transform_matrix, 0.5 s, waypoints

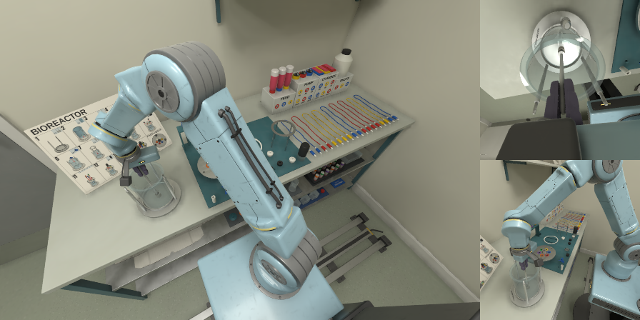R 492 284 183, 0 0 -100, -3 -100 0, 6. Base. Camera 8 151 710, 56 -28 -78, -45 -90 0
matrix: 1.000 -0.031 0.005 0.492 -0.031 -1.000 0.003 0.284 0.004 -0.003 -1.000 0.183; gripper: 0.006
base: 0.000 0.000 0.000

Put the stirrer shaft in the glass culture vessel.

matrix: 1.000 -0.030 0.004 0.492 -0.030 -1.000 0.003 0.284 0.004 -0.003 -1.000 0.167; gripper: 0.000
